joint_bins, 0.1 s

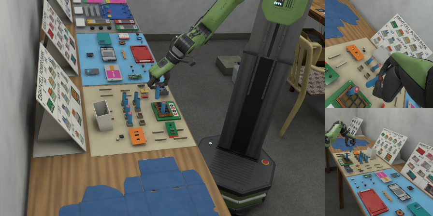R joints 9 27 99 -82 38, 505 -389 140, -7 -8 -99, 78 -62 0, 6, tips 18 32 106, 18 60 108, 7 45 62, -10 43 56. Torso joints 829. Base. Camera 1647 34 922, -77 -26 -59, -39 92 10

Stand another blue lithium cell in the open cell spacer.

120 131 137 129 131 0 128 128 128 128 128 128 128 128 128 128 128 128 128 128 128 128
